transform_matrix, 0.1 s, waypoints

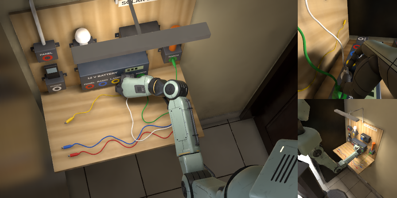R 704 -174 1001, 71 -29 -64, 37 93 -1, 9, tips 23 36 128, 24 73 130, 8 54 76, -14 52 67. Base. Camera 134 317 2405, 29 -32 -90, -64 -76 7
matrix: -0.593 0.371 0.715 0.704 0.228 0.929 -0.292 -0.174 -0.772 -0.010 -0.635 1.001; gripper: 0.009; thumb: 0.023 0.036 0.128; index: 0.024 0.073 0.130; middle: 0.008 0.054 0.076; ring: -0.014 0.052 0.067
base: 0.000 0.000 0.000

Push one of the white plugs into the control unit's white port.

matrix: -0.592 0.381 0.710 0.697 0.240 0.925 -0.295 -0.171 -0.769 -0.005 -0.639 1.001; gripper: 0.013; thumb: 0.023 0.032 0.128; index: 0.024 0.077 0.130; middle: 0.008 0.054 0.078; ring: -0.014 0.051 0.069
